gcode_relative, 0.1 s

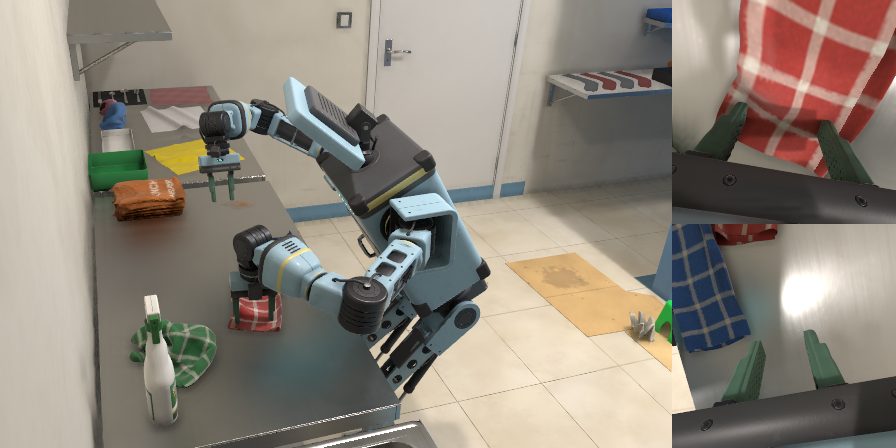R 497 -146 1058, -1 33 -94, 100 2 0, 40. L 489 254 916, 1 0 -100, -100 10 -1, 72. Base. Camera 737 1601 1887, -28 -84 -46, -95 30 3

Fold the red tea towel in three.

T2 G91 G1 X-3.4 Y10.6 Z0.5 A0.1 B0.0 C-0.8 S71.9
